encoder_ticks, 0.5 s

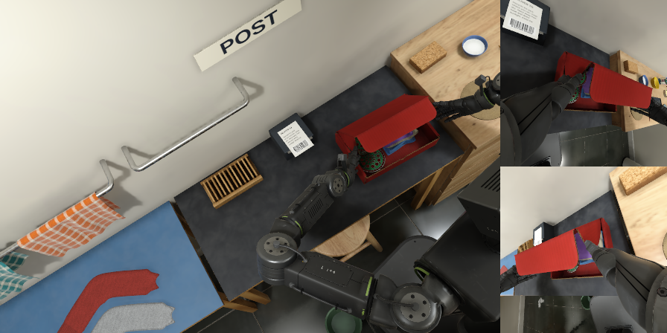R joints 35 98 -80 116 159 -25 15, 342 -299 201, -1 97 -26, 67 -18 -72, 24, tips 47 87 63, 22 119 84, 4 128 86, -14 122 82, -33 103 72. L joints 85 29 -120 103 119 -13 74, 405 -73 201, -52 -82 -26, -67 20 72, 25, tips 47 -87 62, 23 -123 75, 4 -127 88, -15 -122 82, -33 -104 71. Torso joints 821. Base. Camera 138 340 1502, 38 -10 -92, -67 -72 -19
2447,3158,1136,3371,3853,1764,2222,24,47,87,63,22,119,84,4,128,86,-14,122,82,-33,103,72,3014,2378,684,3224,3403,1896,2885,25,47,-87,62,23,-123,75,4,-127,88,-15,-122,82,-33,-104,71,821,0,0,2048

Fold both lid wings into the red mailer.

2431,3151,1181,3354,3787,1715,2336,25,47,87,63,22,120,79,4,129,86,-14,121,82,-33,103,72,3002,2374,720,3195,3441,1824,2881,24,47,-87,62,22,-120,81,4,-129,85,-15,-121,82,-33,-103,72,821,0,0,2048
